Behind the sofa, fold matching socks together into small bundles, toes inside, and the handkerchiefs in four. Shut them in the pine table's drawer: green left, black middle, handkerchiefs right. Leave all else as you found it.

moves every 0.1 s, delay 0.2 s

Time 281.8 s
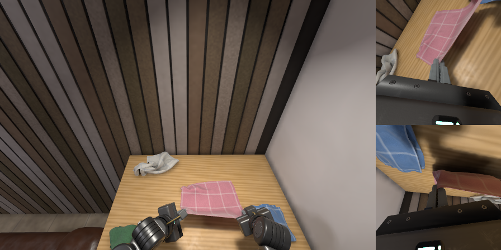C538 R557674324500580561406521473002e572649220 L497674324546567558530550419002e426649229 E500538

R500517469495499501500 L499517469496502503500
R500517470495500502500 L499516470496503503500
R500514475495500501500 L499513476497502503500
R500510481e496495482 L499510482498502502500
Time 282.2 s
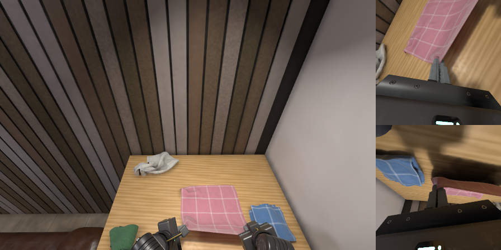C538 R557681312498584555406517471002e573646206 L497681312544572553525547415002e424649221 E500538

R500505490498499501500e494497489 L499506490
Re497498494 L499502497499500501500
hold
R500500501500500500500
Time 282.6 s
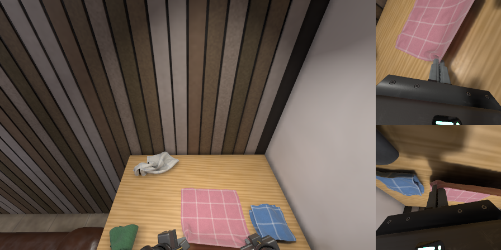C538 R557684305497586551406515470002e571644201 L497684305544575550521545414002e423648218 E500538

hold
hold
hold
R499495504498500500500e491503508 L499495504499501500500
